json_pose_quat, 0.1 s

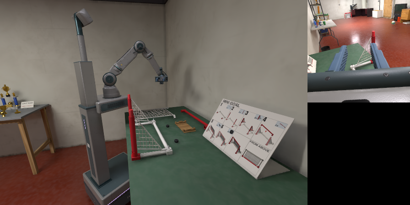R 299 -380 399, -82 -57 0, -57 82 0, 45. Base. Camera -548 -1131 492, 69 68 -24, 69 -72 -4
{"arm": {"position": [0.299, -0.380, 0.399], "rotation": [0.676, 0.209, -0.675, 0.211], "gripper": 0.045}, "base": [0.000, 0.000, 0.000]}

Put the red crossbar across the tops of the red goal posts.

{"arm": {"position": [0.303, -0.386, 0.399], "rotation": [0.664, 0.216, -0.682, 0.216], "gripper": 0.050}}
